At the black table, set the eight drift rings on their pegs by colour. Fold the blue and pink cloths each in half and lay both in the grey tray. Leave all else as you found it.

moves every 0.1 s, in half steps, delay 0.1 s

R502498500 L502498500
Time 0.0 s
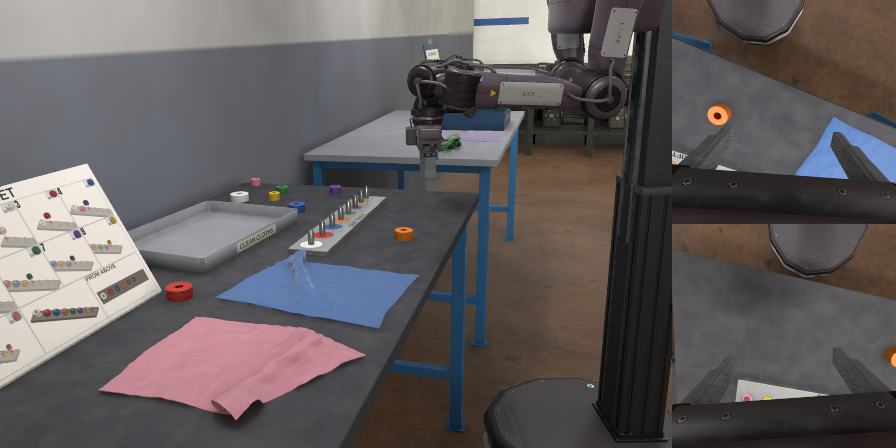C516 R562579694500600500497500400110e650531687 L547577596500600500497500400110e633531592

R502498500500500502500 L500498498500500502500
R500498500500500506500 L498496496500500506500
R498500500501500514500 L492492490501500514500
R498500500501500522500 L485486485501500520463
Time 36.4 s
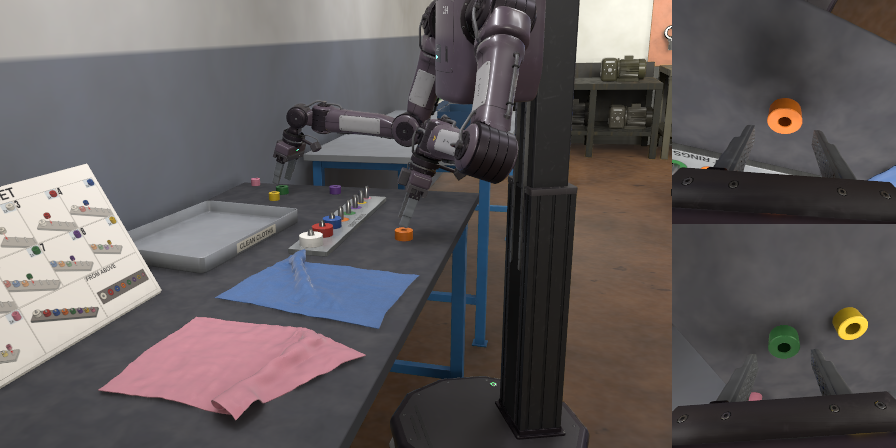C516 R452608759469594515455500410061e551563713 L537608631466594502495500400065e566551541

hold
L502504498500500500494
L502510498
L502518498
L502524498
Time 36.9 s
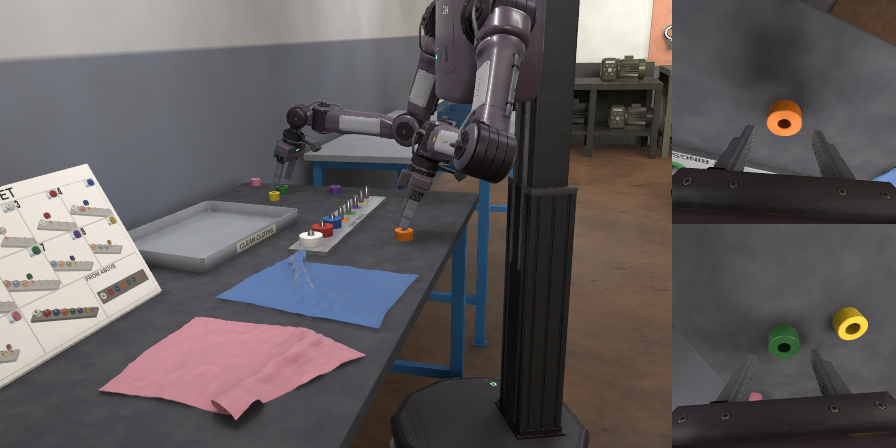C516 R452608759469594515455500410061e551563713 L537609631466594502494500400065e566551541

L504528500
L504528500
L504520498
L502512498
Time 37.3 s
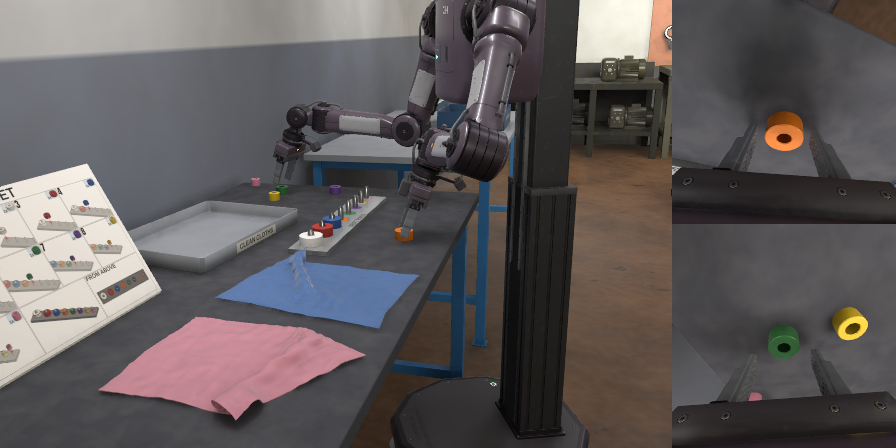C516 R452608759469594515455500410061e551563713 L537615631466594502495500400059e562550541

hold
hold
L504500498500500500460
L502500498500500500460
L502500498500500500460
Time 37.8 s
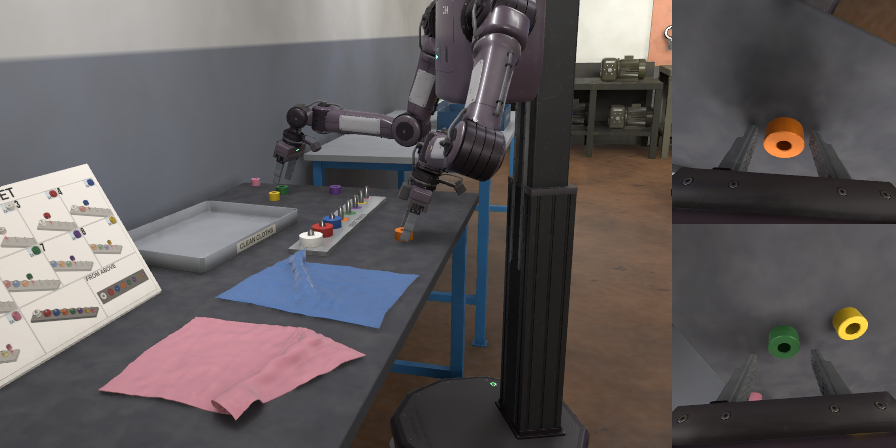C516 R452608759469594515455500410061e551563713 L537617631466594502494500400059e562550541

hold
hold
L502500498500500502460
L502498498500500502490
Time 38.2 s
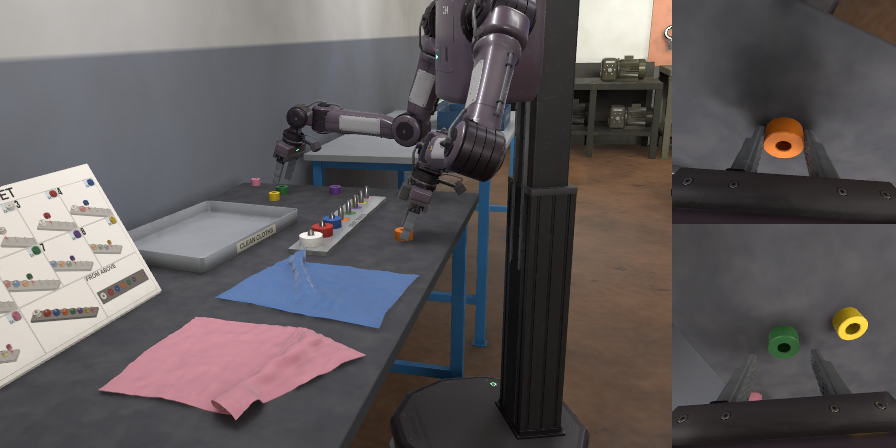C516 R452608759469594515455500410061e551563713 L537617631466594502494500400043e562550541

L500490500500500500490
L498476502500500500490
L496458506
L489442513
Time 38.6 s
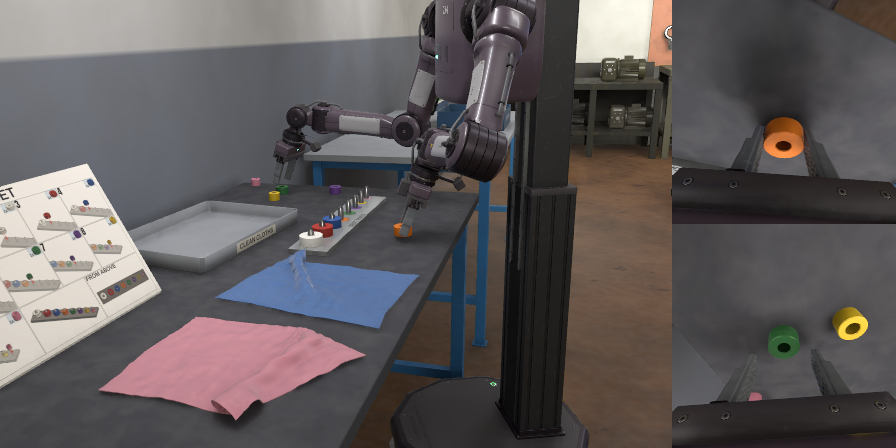C516 R452608759469594515455500410061e551563713 L537614631466594502495500400043e563550541

L476442524
L463454535
L450472548
L439488557500498500500
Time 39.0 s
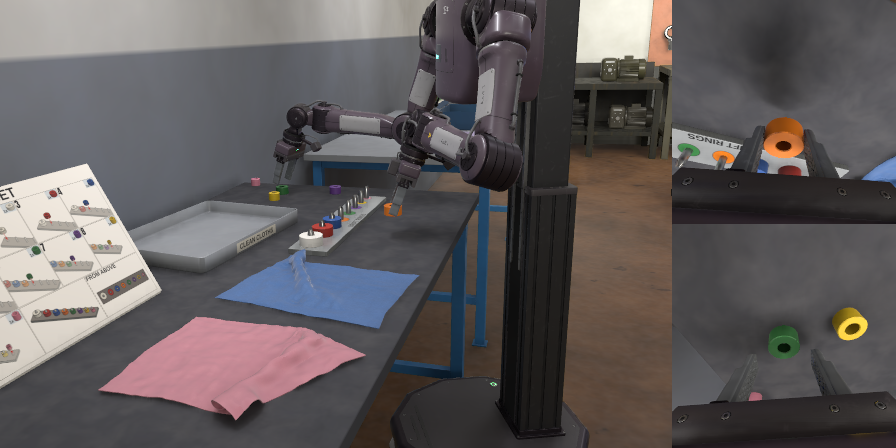C516 R453608759469594515455500410061e551563713 L530602638466594502494500400043e570557548

L432496562
L430500564
R502496498 L430500564
L435498561
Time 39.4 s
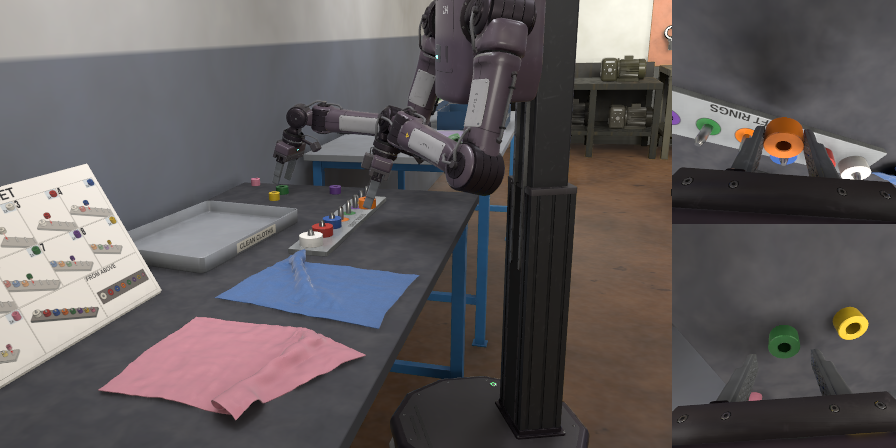C516 R452608759469594515455500411061e551563713 L514602653466594501495499400043e567563567

L441498555502498502500
L448498548
L463498533
L480498518
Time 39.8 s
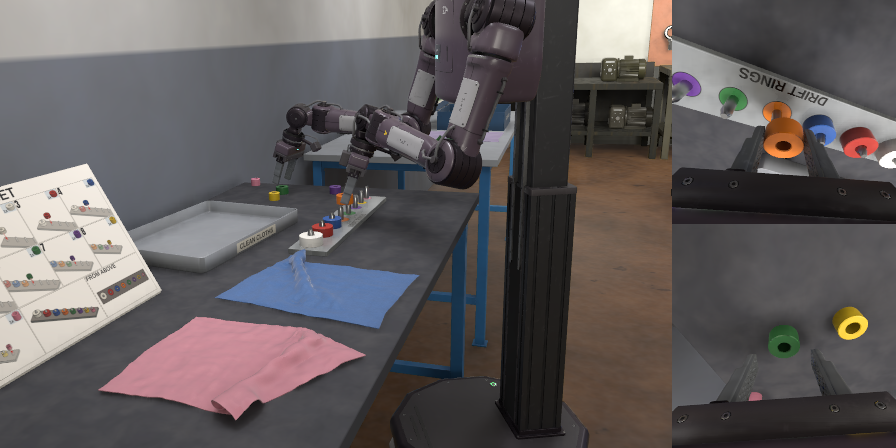C516 R452608759469594515455500410061e551563713 L501602664466594501496500400043e559564582

L493498507
hold
hold
L502500498
hold
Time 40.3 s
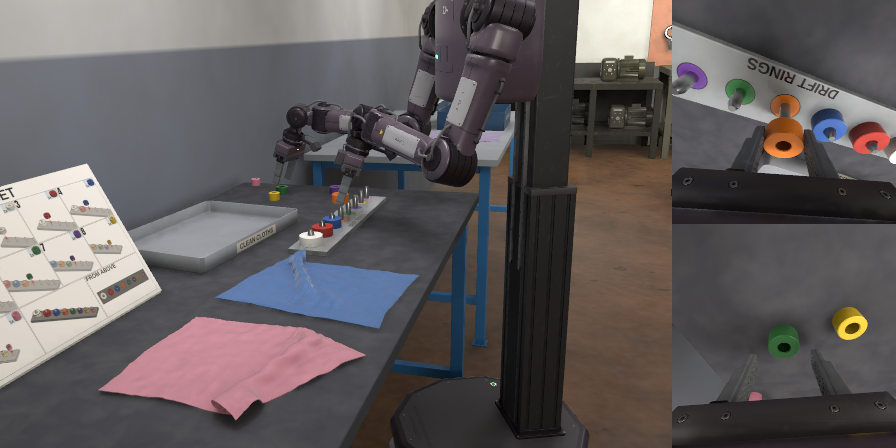C516 R452608759469594515455500410061e551563713 L499602666466594501496500400043e558563585

hold
L502502498
R502498498500500500495 L502506498
R502502498 L504512498
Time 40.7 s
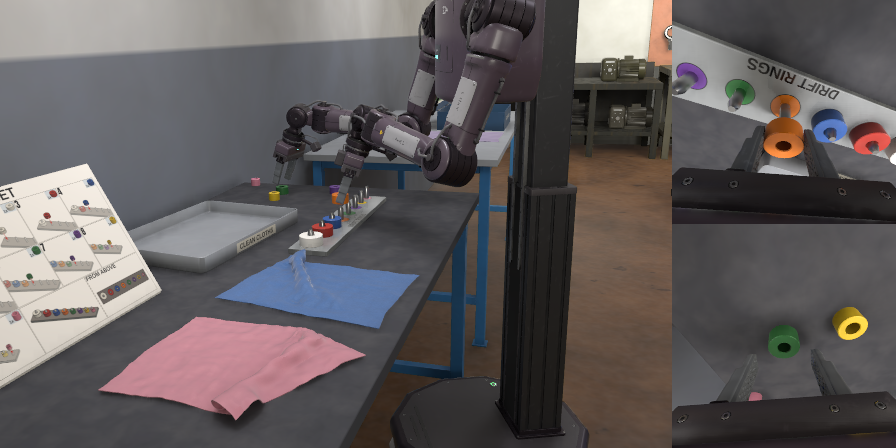C516 R452608759469594515455500410061e551563713 L499602666466594501496500400043e558563585

R502506498 L504520498
R502516500 L502528498
R500524500 L502532498
R500528498 L502530498
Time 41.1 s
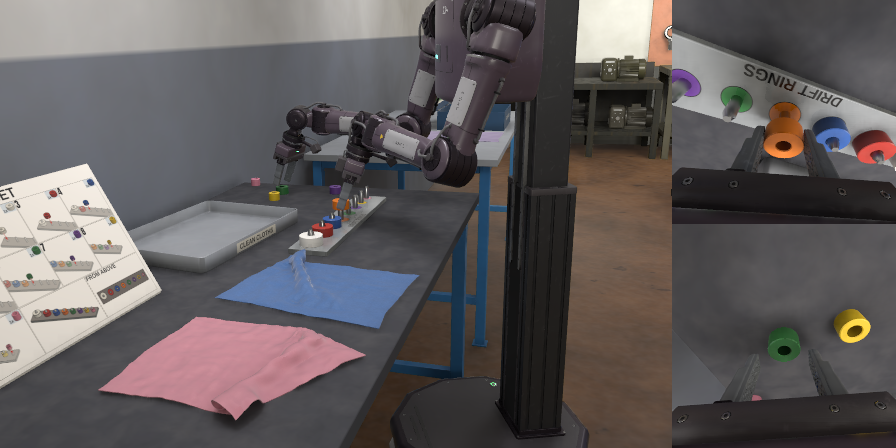C516 R452610759469594515455500411056e551563713 L499607666466594501496500400043e557563584

R502526498 L502526498
R502518498 L502518498
R502508498 L502510498
R502502498
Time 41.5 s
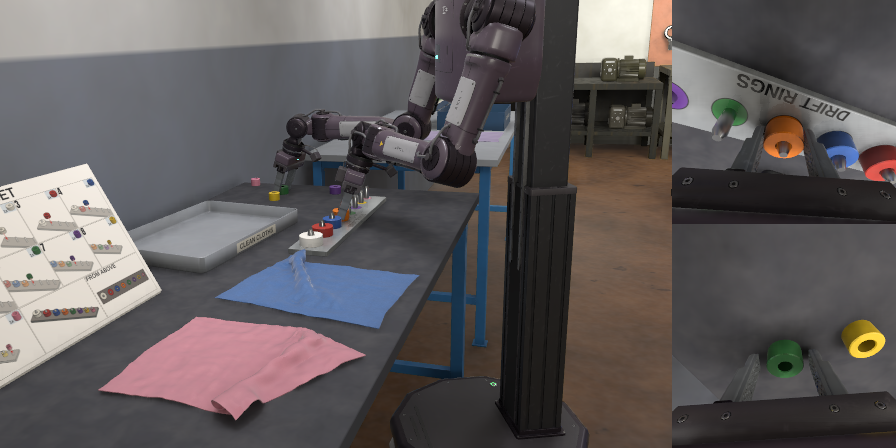C516 R452616760469594515455500410056e551563714 L499613666466594501496500400043e557563584

hold
hold
R502498500500500500460 L502500498500500500515
R502498498500500500460
R502496498500500500460
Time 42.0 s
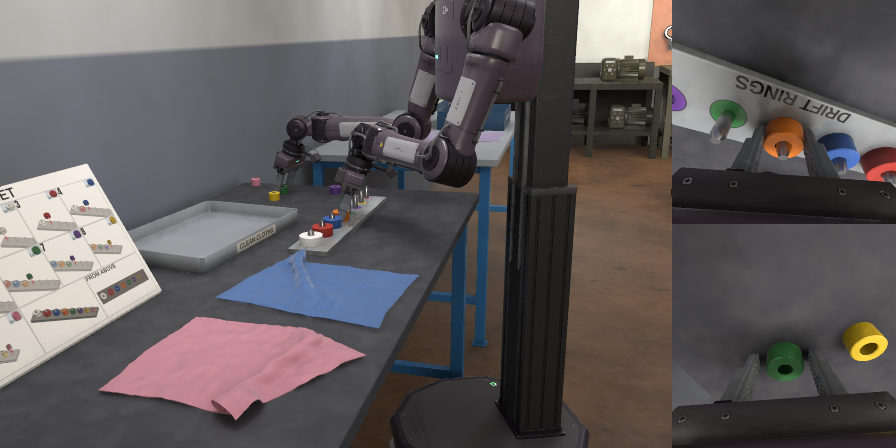C516 R452617760469594515455500410056e551562714 L499613666466594501496500400043e557563584

R502498498500500500460
R502498498500500500461
L502498498
R502496498 L502496498
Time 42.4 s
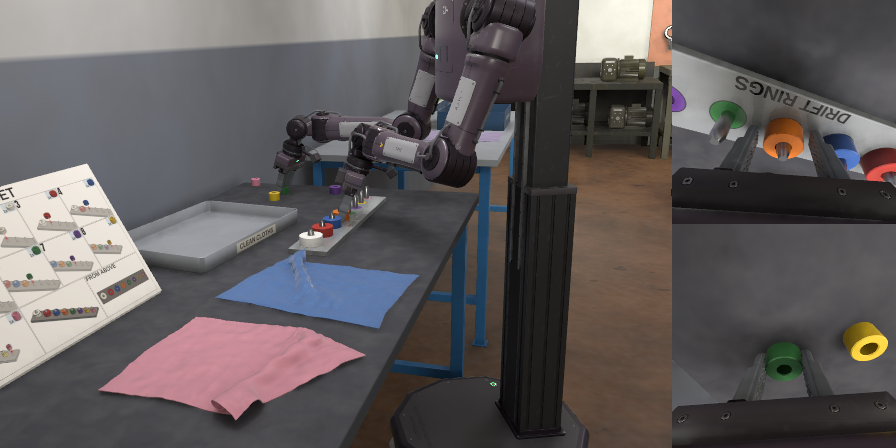C516 R452617760470594515455500410038e551562714 L499614666466594501496500400058e557563584

R502486496 L502488498
R504472494 L502476498
R511454487 L502454498
R516440477 L502436496500502500500
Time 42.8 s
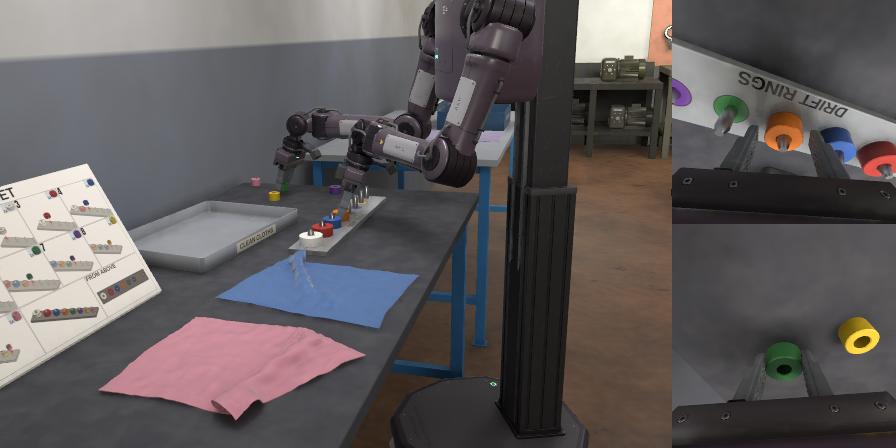C516 R452614759470594515455500410038e551563714 L499611666466594501496500400058e557563584

R525442462500498500500 L503434484500506500500
R537452447500496500500 L503440470500510500500
R548472430500494500500 L500460450500518500500
R555488416500494500500 L502480434500526500500
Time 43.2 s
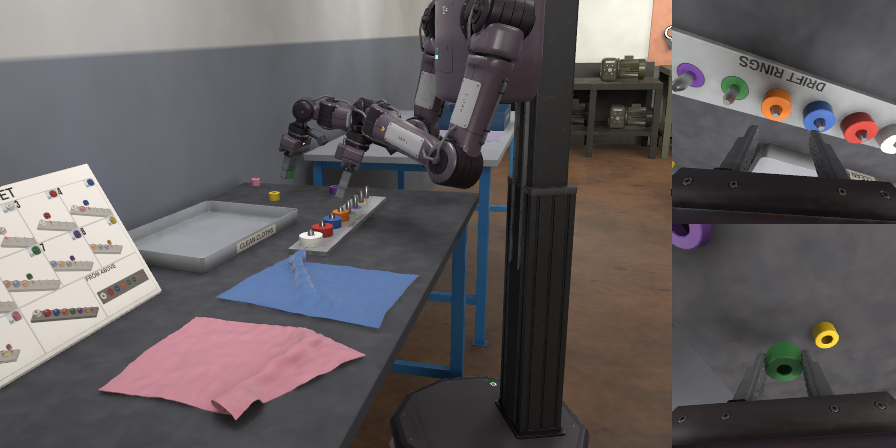C516 R459602749469594514457500410038e556565707 L499596662466594504490500401058e560564583

R560498413500494500500 L502494424500530500500
R562500413500494500500 L501500420500532500500
R560500413500494500500 L500504426500530502500
R558500413500494500500 L501504436500524502500
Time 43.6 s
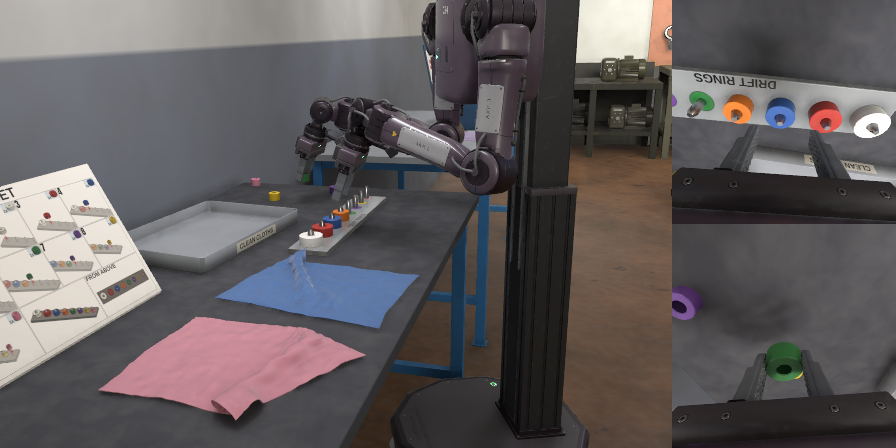C516 R472601730468594513461500408038e573567700 L499595645468594512467501406058e576567577

R560502413500494500500 L502502454498516500500
R559500415500494500500 L502500472498510500500
R557500415498494500500 L501500488
R558500413498494500500 L500500496500502500500
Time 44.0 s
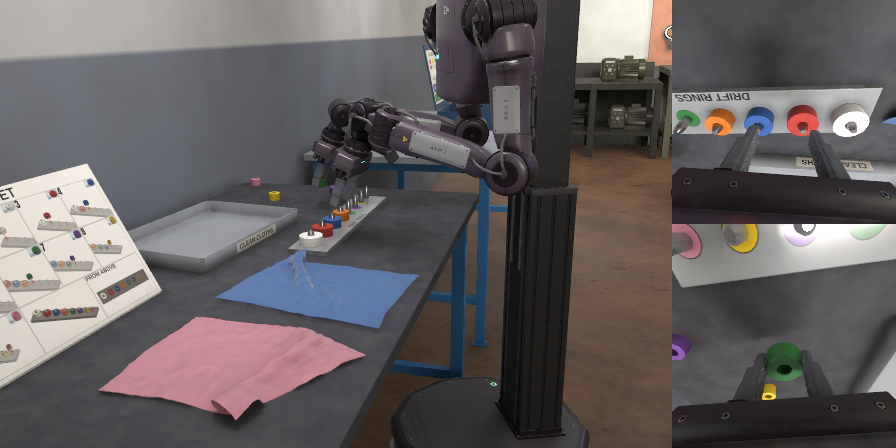C516 R483601713467594513465500406038e590565705 L499596636469594515456500410058e588567580

R558500411500494500500
R558500413500494500500
R553500422498494500500
R544500433
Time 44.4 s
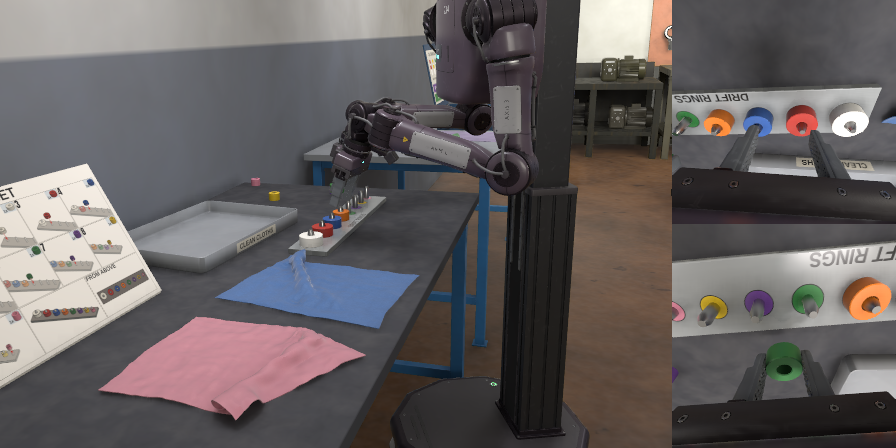C516 R498602691467594511470500405038e596557725 L499596636470594515456500410058e588567580

R530500450500498500500
R518500471
R509500487500498500500
hold
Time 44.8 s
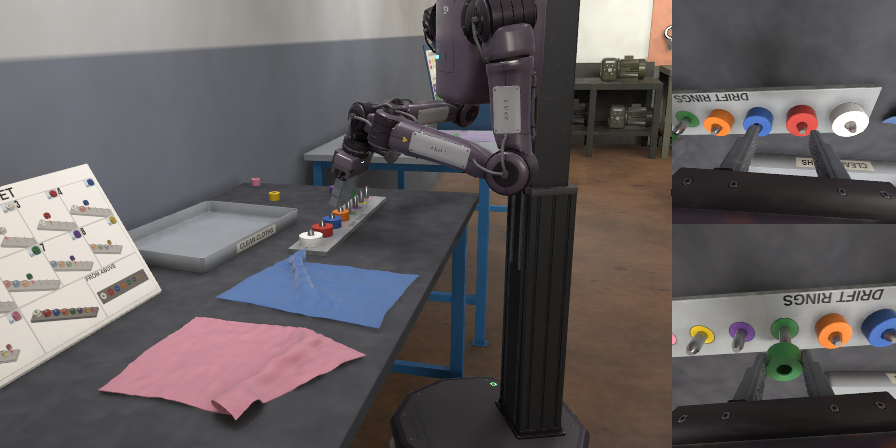C516 R504602682467594510471500404038e589553738 L499596636470594515456500410058e588567580

hold
hold
hold
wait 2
R500498500
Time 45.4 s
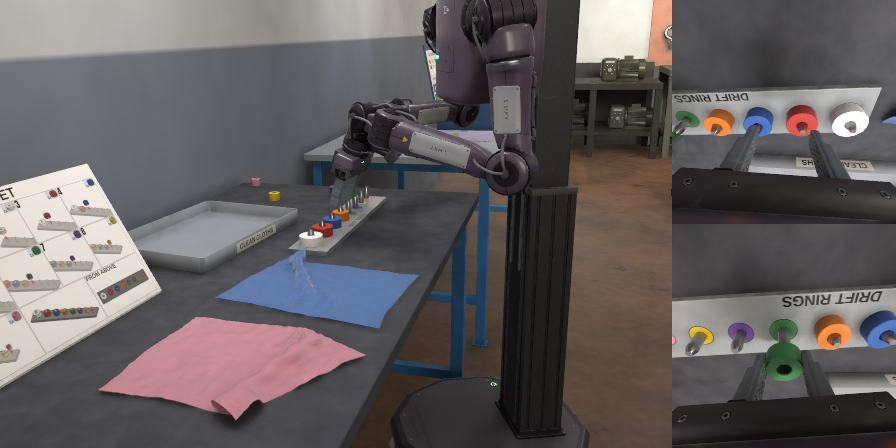C516 R504602682467594510472500404038e589553738 L499596636470594515456500410058e588567580

hold
hold
hold
R502502498
R502506498
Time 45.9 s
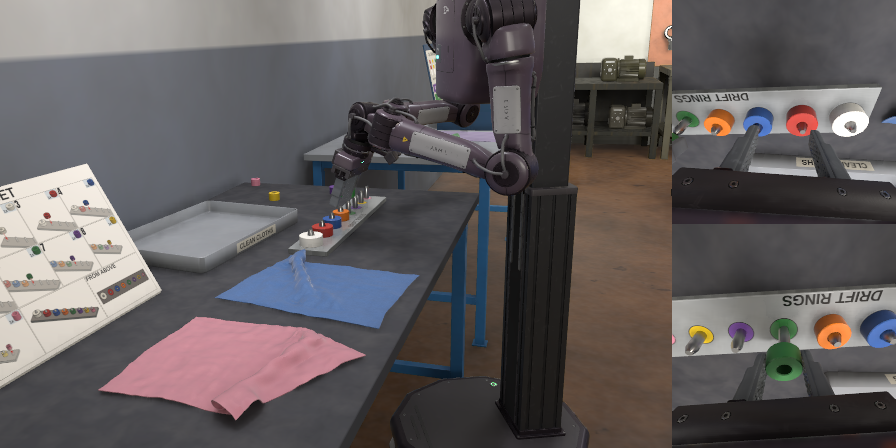C516 R504602682467594510472500404038e589553738 L499596636470594515456500410058e588567580

R502514498
R504520498
R502526498
R502532498
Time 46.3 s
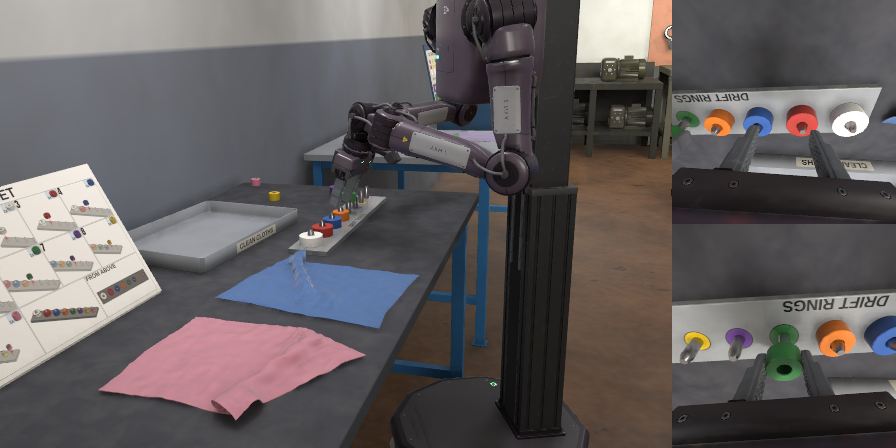C516 R504606682467594510472500404038e588552739 L499596636470594515456500410058e588567580

R502532500
R502526500
R502518500
R502510500500500500515
